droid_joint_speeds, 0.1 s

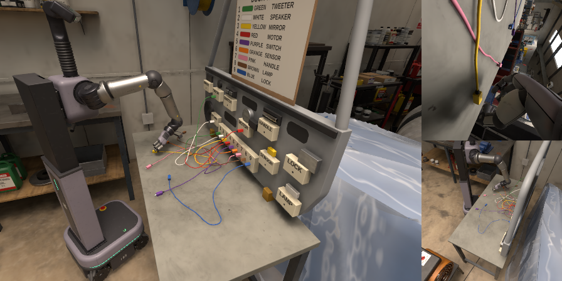R joints 111 29 0 90 -26 -79 120, 284 -286 29, -49 56 -67, -76 -65 0, 16, tips 14 20 90, 14 59 91, 6 37 62, -8 33 56. Torso joints 805. Base. Camera -348 -1199 673, 69 55 -48, 63 -77 3

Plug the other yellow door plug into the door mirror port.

[-0.17, -0.10, 0.01, -0.04, -0.01, 0.19, 0.11, 0.81, 0.000, 0.000, 0.000, 0.000, 0.000, 0.000, 0.000, 0.000, 0.000, 0.000, 0.000, 0.000, 0.000, 0.000, 0.000, 0.00]
